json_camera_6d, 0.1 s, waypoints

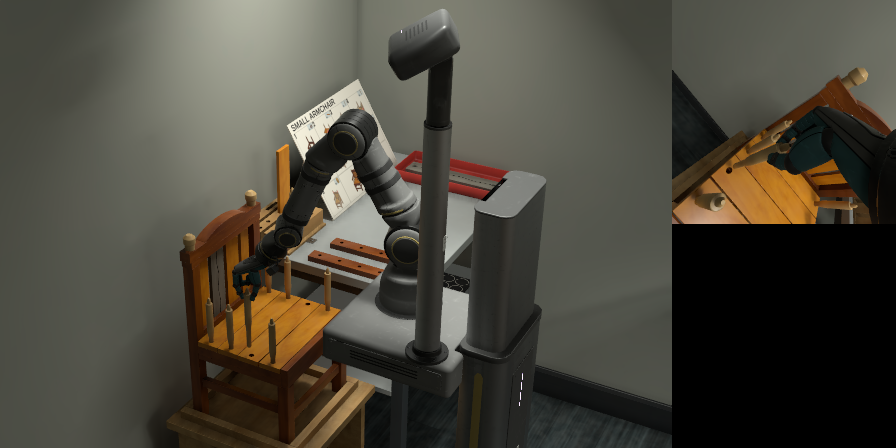R -210 169 2578, 0 88 47, -94 -16 31, 5, tips 13 26 104, 13 51 105, 5 38 53. Base. Camera 1782, 0 -88 -47
{"arm": {"position": [-0.210, 0.169, 2.578], "rotation": [-0.345, 0.440, -0.829, -0.939, -0.161, 0.306], "gripper": 0.005, "thumb": [0.013, 0.026, 0.104], "index": [0.013, 0.051, 0.105], "middle": [0.005, 0.038, 0.053]}, "base": [0.000, 0.000, 0.000]}

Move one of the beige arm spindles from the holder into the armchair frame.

{"arm": {"position": [-0.210, 0.179, 2.584], "rotation": [-0.345, 0.439, -0.830, -0.939, -0.161, 0.305], "gripper": 0.000, "thumb": [0.015, 0.039, 0.101], "index": [0.015, 0.040, 0.101], "middle": [0.005, 0.038, 0.053]}, "base": [0.000, 0.000, 0.000]}
